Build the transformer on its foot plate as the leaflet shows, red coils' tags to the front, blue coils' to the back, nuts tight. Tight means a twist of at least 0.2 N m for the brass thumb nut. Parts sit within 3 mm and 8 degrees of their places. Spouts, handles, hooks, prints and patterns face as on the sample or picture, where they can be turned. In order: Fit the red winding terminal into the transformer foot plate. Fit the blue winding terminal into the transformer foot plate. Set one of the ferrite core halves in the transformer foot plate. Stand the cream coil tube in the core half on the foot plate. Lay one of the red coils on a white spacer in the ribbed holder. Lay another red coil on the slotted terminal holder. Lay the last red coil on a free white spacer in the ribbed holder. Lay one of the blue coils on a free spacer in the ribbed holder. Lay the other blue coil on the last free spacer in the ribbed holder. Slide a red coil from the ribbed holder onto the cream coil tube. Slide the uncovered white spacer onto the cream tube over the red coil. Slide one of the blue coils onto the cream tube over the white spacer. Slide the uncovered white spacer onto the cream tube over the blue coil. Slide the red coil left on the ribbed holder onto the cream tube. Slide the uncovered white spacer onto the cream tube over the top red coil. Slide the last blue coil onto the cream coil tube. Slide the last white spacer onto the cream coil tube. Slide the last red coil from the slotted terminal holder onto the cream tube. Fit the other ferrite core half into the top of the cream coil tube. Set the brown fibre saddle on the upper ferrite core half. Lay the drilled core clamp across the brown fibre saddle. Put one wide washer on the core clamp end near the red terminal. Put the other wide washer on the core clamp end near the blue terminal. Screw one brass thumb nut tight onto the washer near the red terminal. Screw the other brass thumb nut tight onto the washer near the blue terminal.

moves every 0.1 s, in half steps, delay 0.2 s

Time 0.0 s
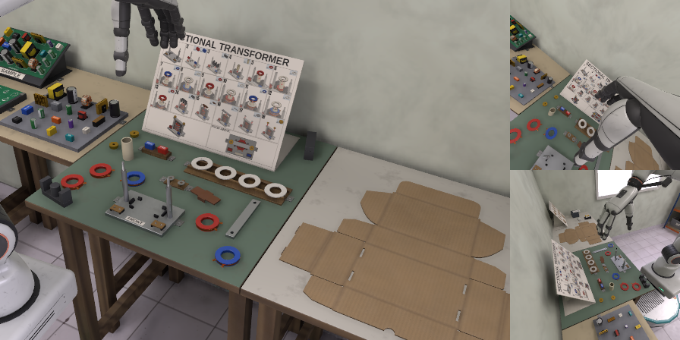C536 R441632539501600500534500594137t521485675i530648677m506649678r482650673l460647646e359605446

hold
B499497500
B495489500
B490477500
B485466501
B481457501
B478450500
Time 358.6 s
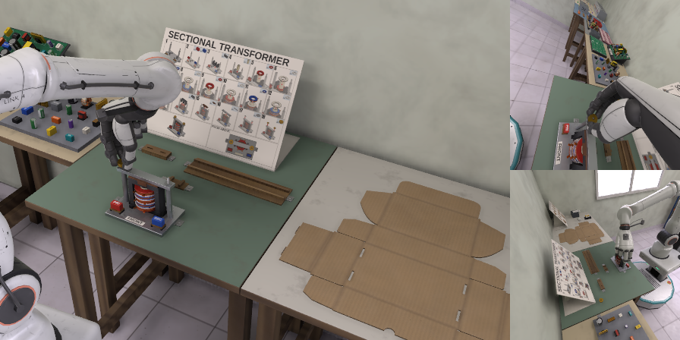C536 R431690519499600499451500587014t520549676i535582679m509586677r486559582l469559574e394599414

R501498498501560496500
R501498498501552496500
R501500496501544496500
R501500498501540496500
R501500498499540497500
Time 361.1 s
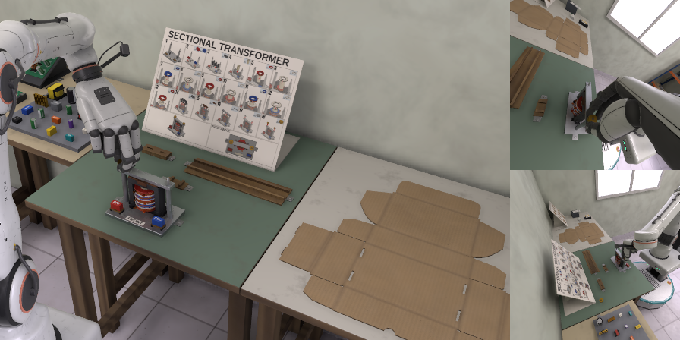C536 R431690520502600501546500411014t521548677i534581678m508584677r485561580l469559572e399604447

R503498497500604504500
R503498497501604503500
R501498496501600503500
R501498496501594503500
R501496496503580503500
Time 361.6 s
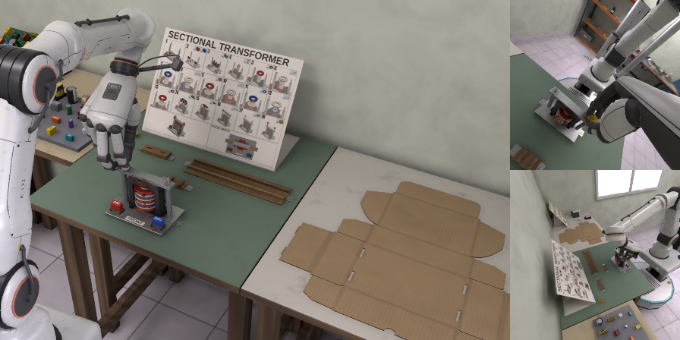C536 R431690520502600499451500413014t520548676i535581678m509585677r485561580l469559572e409609456

R501496496503566503500
R501496496503538503500
hold
hold
Rt505514496i498491497
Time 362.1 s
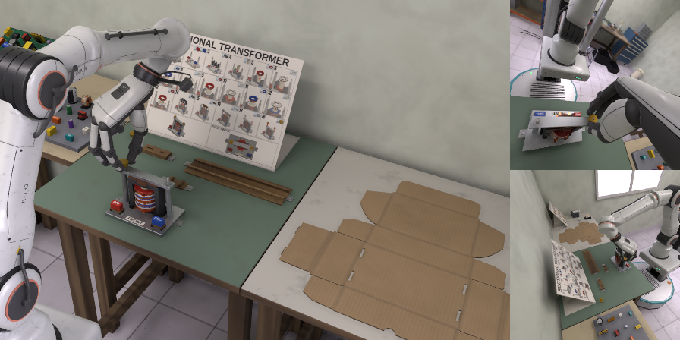C536 R431690520501600498416500445014t519549676i534581678m509586677r485561580l469559572e412608452

Rt502505499i499497499m500498500
Rt500499500i500501500m500501500
Rt500499500i500502500m500502500
Rt500499500i500502500m500502500
Rt500498500i500502500m500502500
R500500500502500501500t501495500i500507500m500506500r500499502l500499502
Rt502494500i499509500m500508500r501496504l501498505
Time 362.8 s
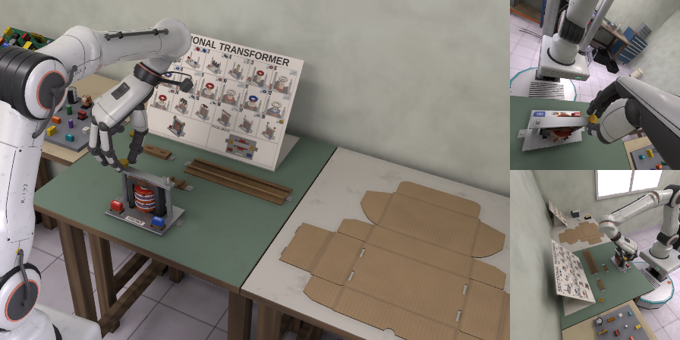C536 R431690520500600499416500445019t519546676i535584679m509589677r485561580l469559572e412607451

R499498497m500505500r500497509l500498504
Rt501498500m500500501r500499506l501498508
R501498498500496500500m500497500r500500504
R501500498500472500500i500500499r500500503l501499506
R498500499500446500500m500499500r500500503
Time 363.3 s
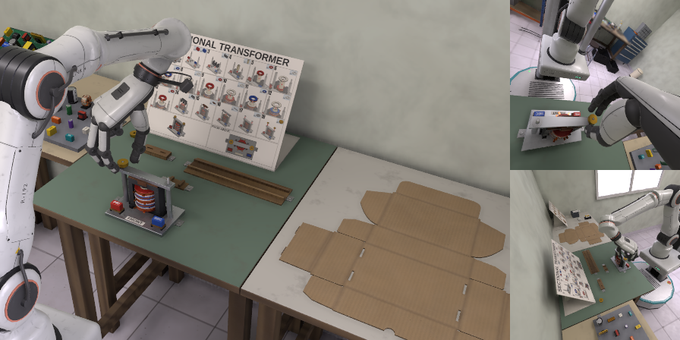C536 R431690520500600500417500444032t521540676i534593679m509594678r486558588l469556581e412607451

R497498501500424500500r500500503l501500502
R498498499500410500500r500500503
R498500499500400500500r500500503
R498500499498394499500
R498498499499392497500r500500501
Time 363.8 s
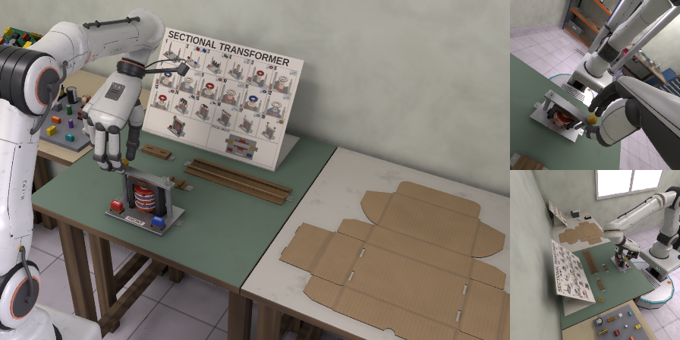C536 R431690520499600501476501403032t521540676i534593678m509593678r486557593l470556584e407608455

R496498499499392497500
R497498497499392497500
R499498497501394498500
R500496496500392500500
R500496496500392500500
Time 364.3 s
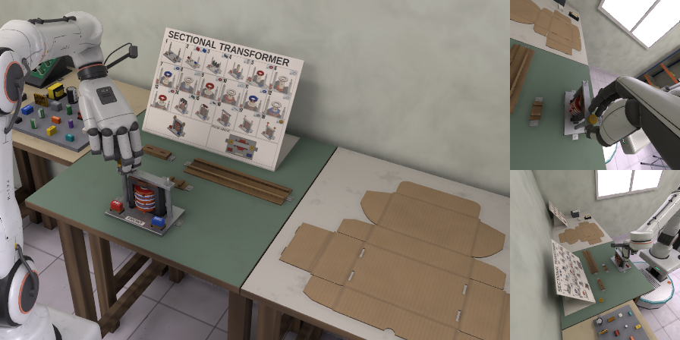C536 R431691520499600500570500429032t521540676i534593678m509593678r486557594l470556584e397602440

R499496497503392499500
R499496497504394500500
R500498496502396501500
R500498496502398501500
R500496496504414500500
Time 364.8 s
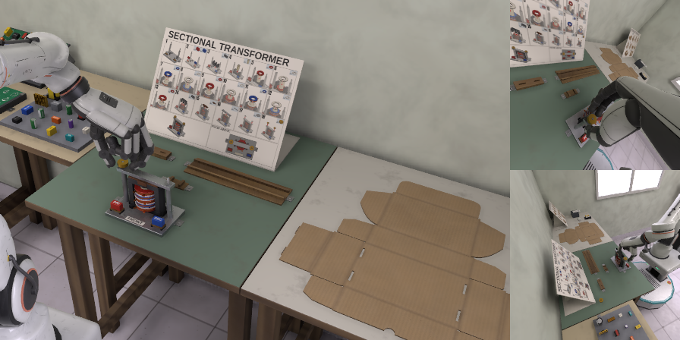C536 R430690519500600498597501523032t521540676i534593678m509593678r486557594l470556584e395599409

R501496496506434500500
R501498498504444501500
R501498498504448501500
R503498499504452501500
R503496499504456501500
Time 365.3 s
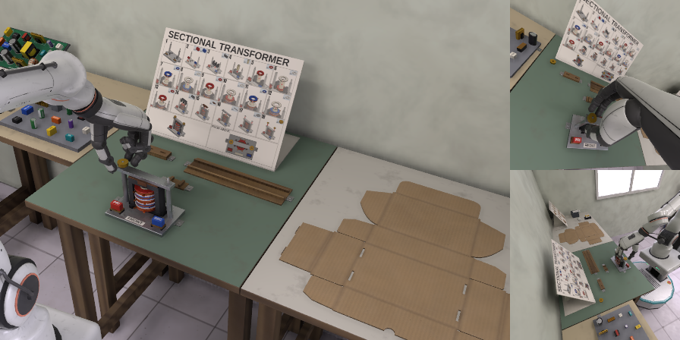C536 R430690519500600499563501578032t521540676i534593678m509593678r486557594l470556584e390602393

R503498499502460501500
R503498499502460501500
R502498501501460503500
R502498501501458503500
R502498501502458501500
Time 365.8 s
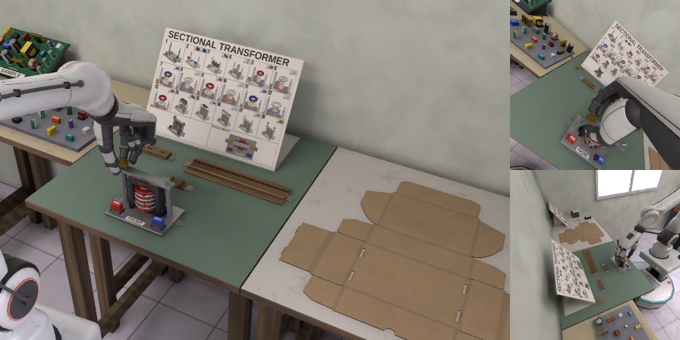C536 R430690519500600499527501596032t521540676i534593678m509593678r486557594l470556584e386602394

R502498501504458501500
R503500499501456503500
R503498499501456503500
R502498501501452503500
R502498501501444503500
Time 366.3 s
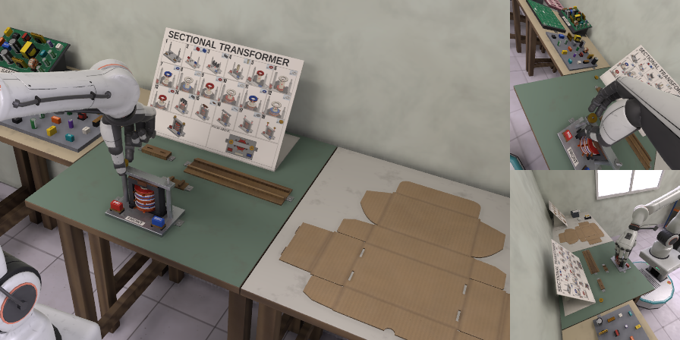C536 R431690519501600500486500599032t521540676i534593678m509593678r486557594l470556584e387600403

R502500501499438502500
R502500501499434502500
R502500501499424502500
R504500501499416504500
R504500501497408503500
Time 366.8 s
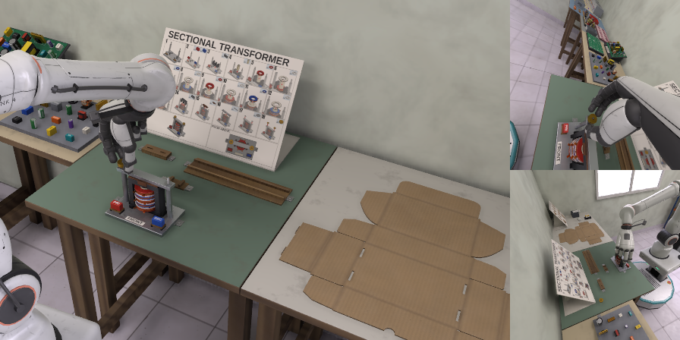C536 R431690519501600501431500572032t521540676i534593678m509593678r486557594l470556584e397599419

R502502501497406501500
R500502500497424501500
R500502500495448502500
R500500500495474502500
hold
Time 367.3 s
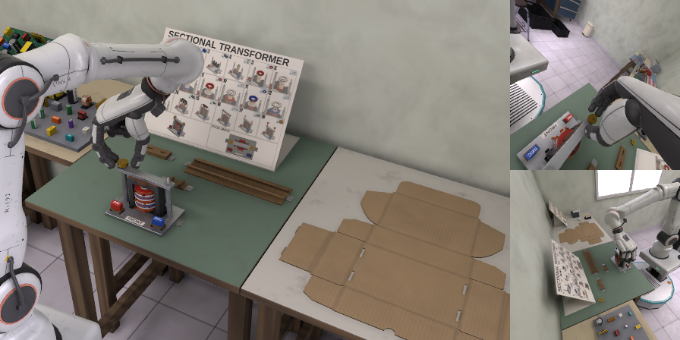C536 R431690519500600502400500506032t521540676i534593678m509593678r486557594l470556584e409602438

R501500498498500499500
hold
Rt501501500m500498500
Rt501504500i500496500m500495500
Rm500495500
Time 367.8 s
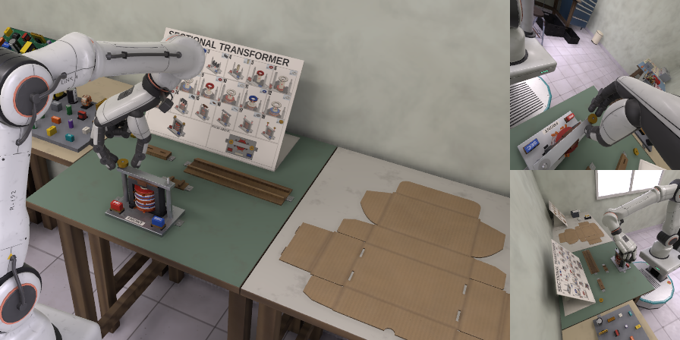C536 R431690520500600500400500503031t521540676i534593678m509592678r486557594l470556584e410603440

Rt500504500m500495500
Rt500503500i500496500m500499500
Rt500503500
Rt500503500i500496500
Rt500504500i500496500
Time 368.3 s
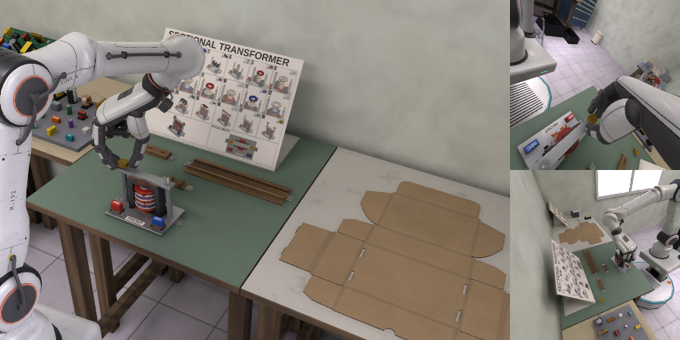C536 R431690520500600500400500503021t522546676i534587678m509588678r486557594l470556584e410603440

Ri500496500
Rt500504499i499499500m500497499
Rt501511496i499496498m500493497r500500496l500500497
Rt501518494i498492497m499490496l501500496
Rr500500496
R499498497500520500500i498491497m500490496r500500496l501501496
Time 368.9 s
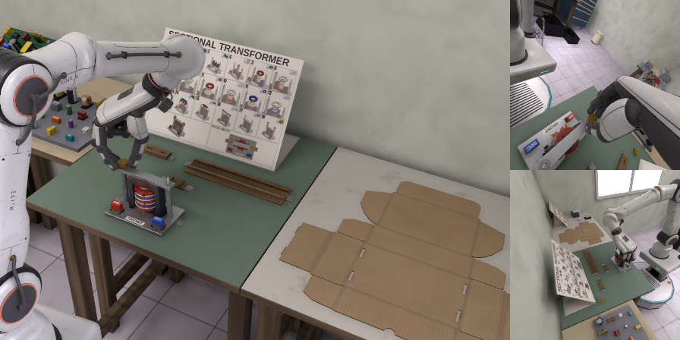C536 R431690519500600500400500503016t522549676i534585678m509587678r486557592l470556583e410603440

R499498497500548500500t501517494r500500496
R499496497500572500500m500492497r500501496l501501497
R499496497501590498500r500501496l500501497
R499498497503594499500
R499498497505588498500t503517495r499501496l500501497
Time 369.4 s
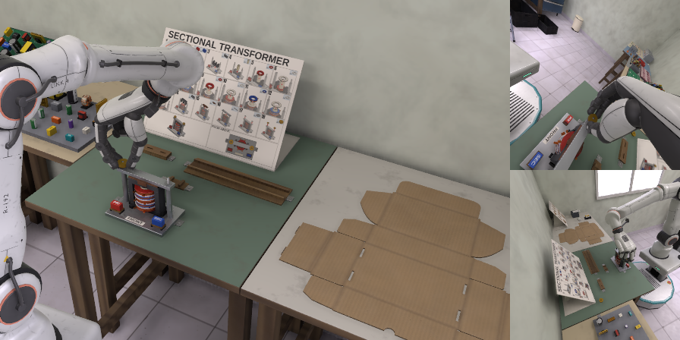C536 R431691519500600498410500543015t521549676i534584677m509586677r486558586l470557577e404600428

R499496497503582497500
R501496498503572497500r499501497l500501497
R501498498503564497500
R501498498501560496500r500502498
R501498498501554498500
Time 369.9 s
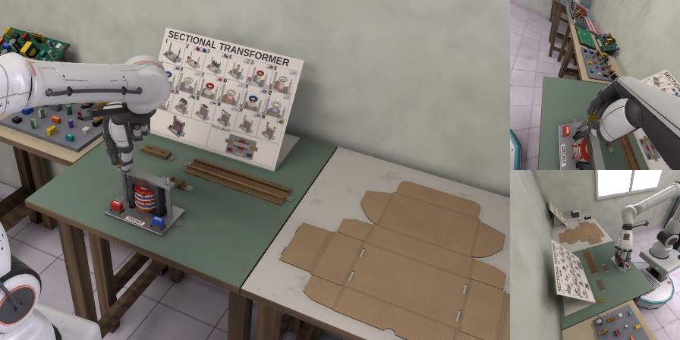C536 R431691519499600499466501594014t521550676i534584677m508586677r486559581l469559573e389599408

R501498498501546498500
R501498498501540496500
R501498498501540496500
R501498498501540498500
R502498501498540499500
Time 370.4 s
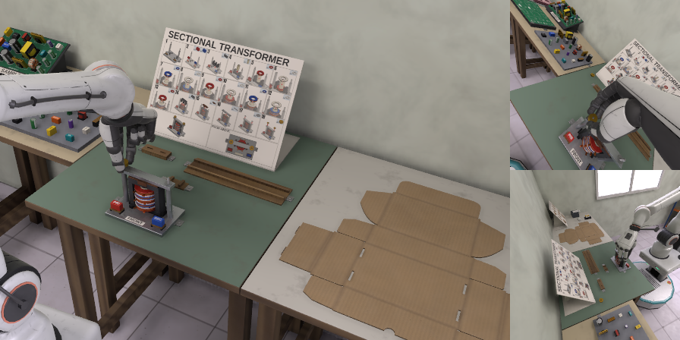C536 R430690519499600500512500599014t522550676i534585678m508586677r486560580l469559572e385602396

R503500499498540499500
R503498499499540497500
R501498498499540497500
R503500499500540500500
R503500499500544500500
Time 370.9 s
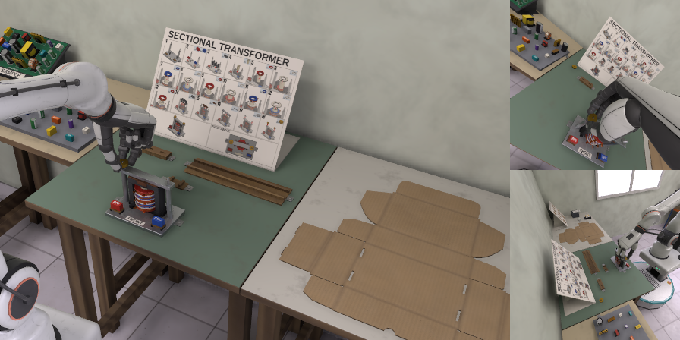C536 R430690519500600500548500587014t522550676i534585678m508586677r486560580l469559572e388602392

R503500499498552499500
R503498499496558499500
R503498499499560497500t500517495i498490497r499501499l500501500
R503500499499574497500
R504498500498592499500
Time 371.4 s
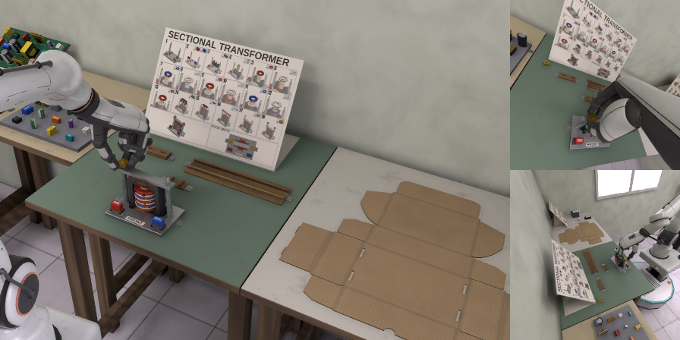C536 R430690519499600501583500555014t523550676i534585678m508585677r486560580l469559572e394601398

R504498500496602500500
R504500500496604500500t500518494m500495498r500501500
R504500500496602500500
R503498497497604501500
R503500497497606501500
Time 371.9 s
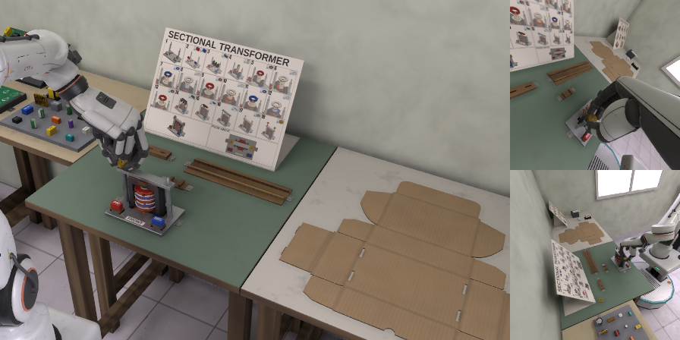C536 R430690520500600502595500469014t521548676i534583678m508584677r485561579l468560572e396599428

R503500497497604503500
R503498497497604503500
R503498497499604504500
R503500497499604504500
R504498495499604504500
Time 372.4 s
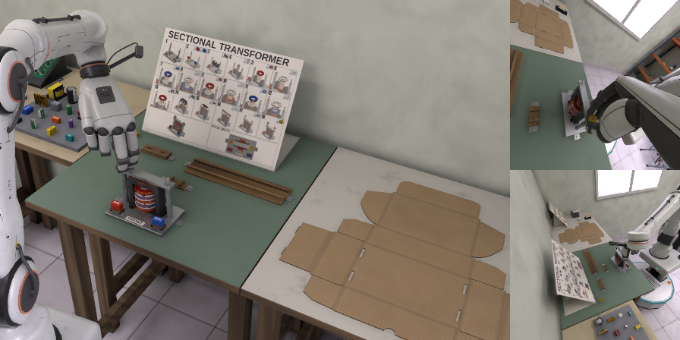C536 R431690520502600500525500403014t520549676i534583677m508585677r485561579l468560572e402606452

R502498494501602503500
R502498494501598503500t504519494
R501498496503586503500
R501498496503574503500
R500496496503548503500
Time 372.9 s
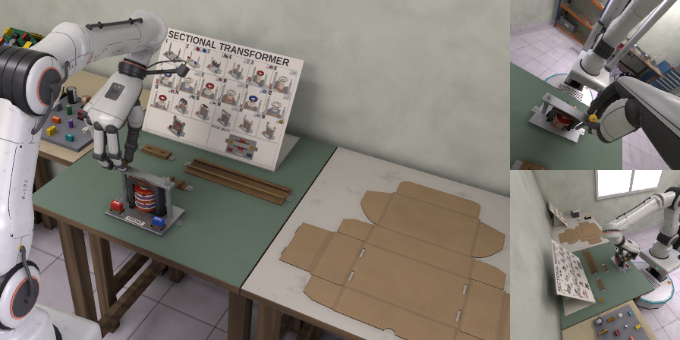C536 R431691520502600499436500424014t519549676i534583677m508586677r485561579l468560572e411608454

hold
hold
Rt505518494i498493497
Rt503509498i499497499m500497499
Rt499500500i501500500m500501500
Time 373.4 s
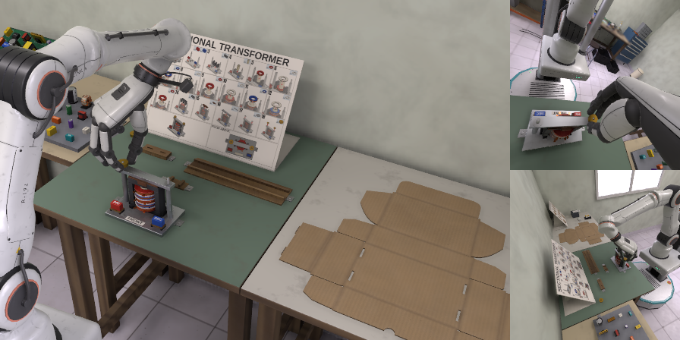C536 R431691520501600499417500445014t519549676i534583677m508586678r485561579l468560572e412607451

Rt500499500i500501500
Rt500499500i500502500m500502500
Rt500499500i499502500m500502500
Rt500498500i500503500m500503500
Rt501493500i500506500m500506500r500500504l500500503
Rt502494500m500504500r500499506l501497507
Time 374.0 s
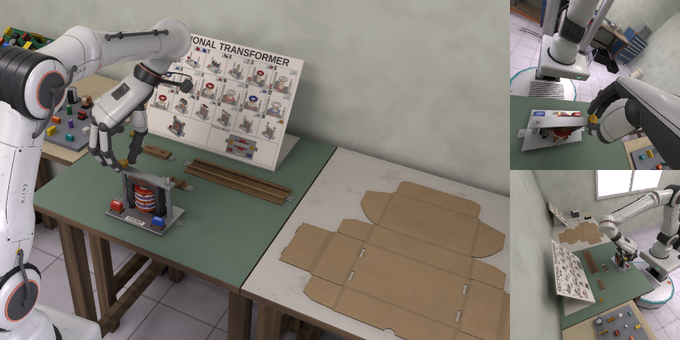C536 R431690520500600500417500445020t519546677i533586678m508588678r485561579l468560572e412607451

Rt502496500i500504500r500498505l502495507
Rr500497509l501497507
R500500500500484500500t501500500l500501504
R500500500500458500500m501500500r500498506l500501504
R498500499500432500500i500501500r500500503l501500502
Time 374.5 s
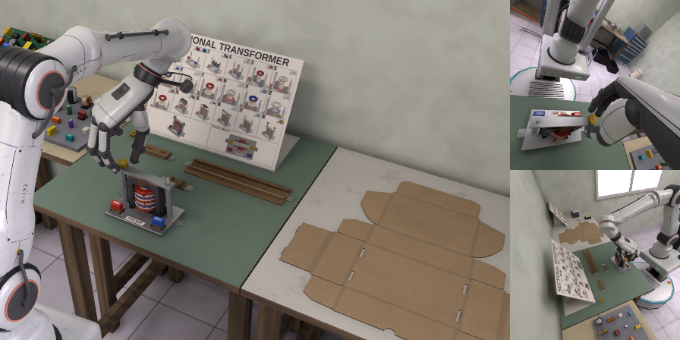C536 R431690520500600500418500443031t521540677i534592678m508593678r486558589l469556581e412608452

R498498499500414500500r500500502
R498500499500404500500r500500501l501499501
R498500499499396497500
R498498499499394497500
R497498497499394497500
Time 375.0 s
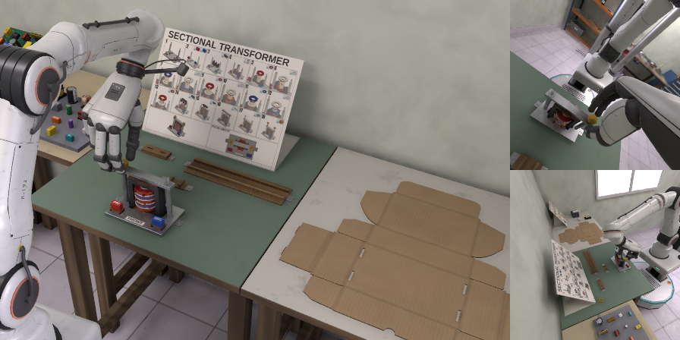C536 R431691520499600501478501402032t521540677i534593678m509593678r486557594l470556584e405608455

R499498497499392497500
R499496497500392500500
R499496497500394500500
R500496496501396498500
R498498495503392499500
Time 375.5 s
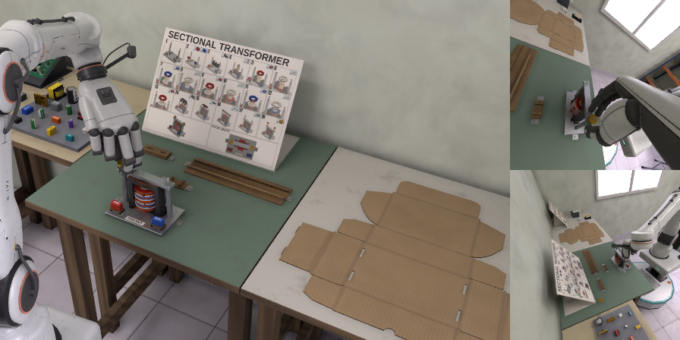C536 R431690520499600500572501430032t521540677i534593677m509593678r486557594l470556584e397601437

R499498497502394501500
R499498497502396501500
R500498496504398501500
R500496496504406500500
R500496496504426500500
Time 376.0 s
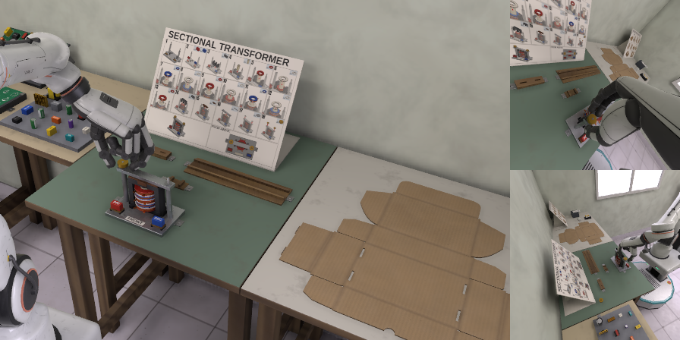C536 R430691520499600498597501525031t521540677i534593677m509593678r486557594l470556584e395599405

R501498498504442501500
R501498498504448501500
R501498498504452501500
R503498499504456501500
R503498499504458501500
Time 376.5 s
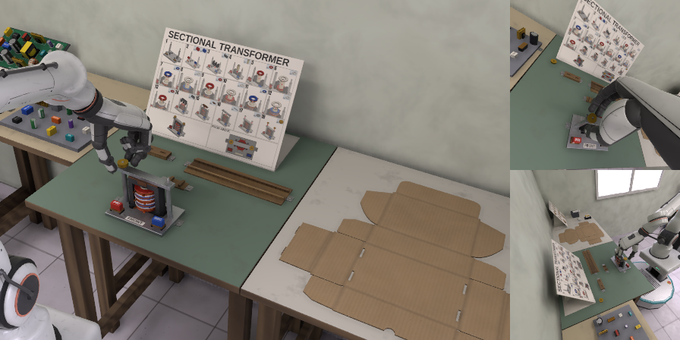C536 R430691519500600498562501578032t521540677i534593677m509593678r486557594l470556584e390602393

R503498499503460503500
R503498499501460503500
R502498501502460501500
R502498501502460501500
R503498499501460503500
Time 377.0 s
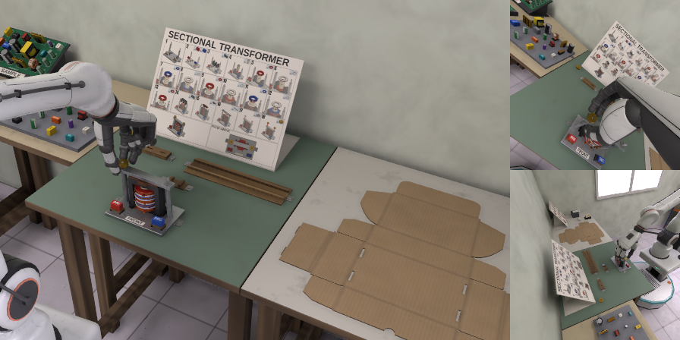C536 R430690519501600499527501596032t521540677i534593677m509593678r486557594l470556584e386602395

R502498501501458503500
R502500501501458503500
R502498501501456503500
R503498499501448503500
R502498501501440503500
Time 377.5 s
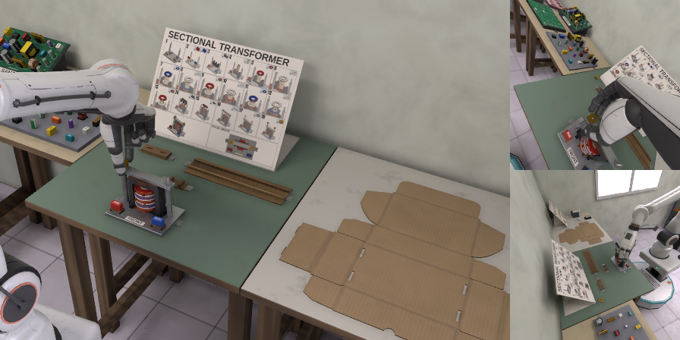C536 R431690519501600499486501599032t521540677i534593677m509593678r486557594l470556584e387600404

R504500501499436502500
R504500501499430502500
R503500499499420504500
R503500499497412503500
R502502501497406501500
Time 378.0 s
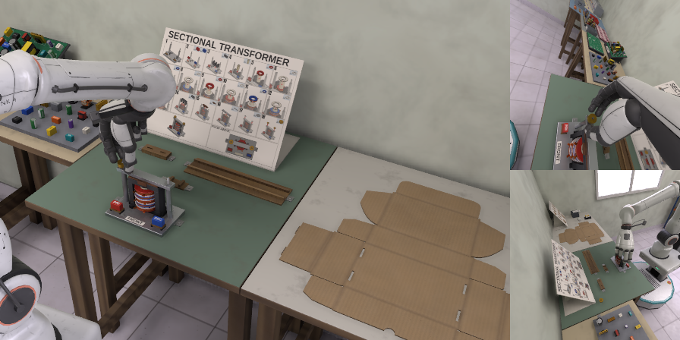C536 R431690519501600501431500572032t521540677i534593677m509593678r486557594l470556584e399599421

R501502503497412501500
R501502503495436502500
R500502500495462502500
hold
hold
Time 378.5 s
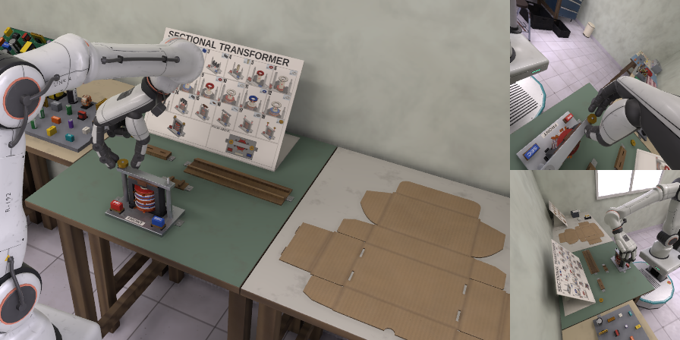C536 R431690520500600501400500506032t521540677i534593677m509593678r486557594l470556584e410603439

hold
hold
R501498498500500500500t500505500i500497500m500496500
Rm500495500
Rt500505500
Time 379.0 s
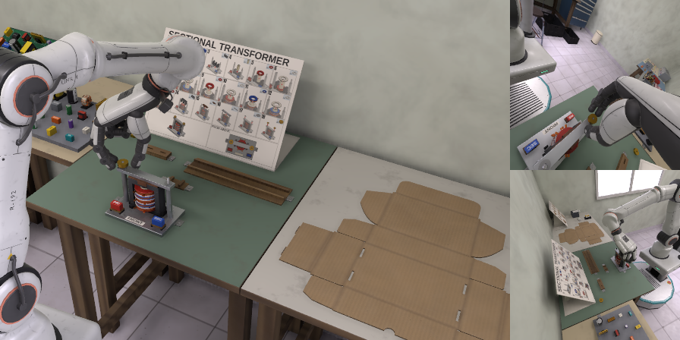C536 R431691520500600500400500503030t521541677i534592678m509592678r486557594l470556584e410603440

Rt500504500i500497500m500495500
Rt500504500i500497501m499500500
Rt500504500i500497501
R501500498t500499500i500496500
Rt500499500i500494500
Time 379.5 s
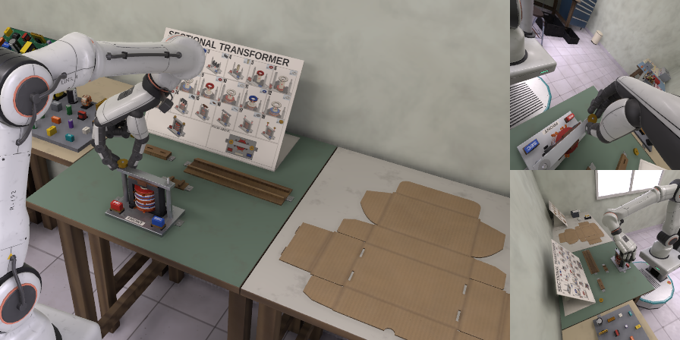C536 R431690520500600500400500503020t521547677i534587678m509589678r486557594l470556584e410603440

Rt500502499i500498499m500499499
Rt501509498i499496499m500496499r500500498l500500498
Rt501513497i499495498m500495498r500500496l501500496
Rt501512497i499494498m500495498r500500496l501501496
R499498497500510500500t501513496i499493497m500494498r500500496l501501496
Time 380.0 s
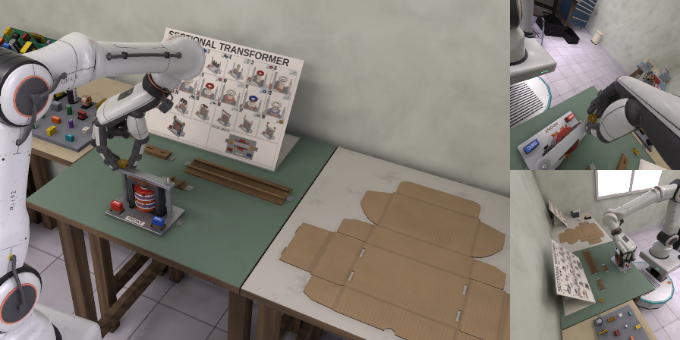C536 R431691519500600500400500503016t522549676i534585678m508588678r486557592l470556583e410603440

R499498497500534500500r500500496l501501496
R499498497500558500500t501514496i498493498m500494498r500501496
R499498497500580500500t502516495i498492497m500494497r500501496l500501497
R499498497503592499500t503518494i498491497m500492497r500501496l500501497
R499498497503592497500i498490497r500501496l500501497
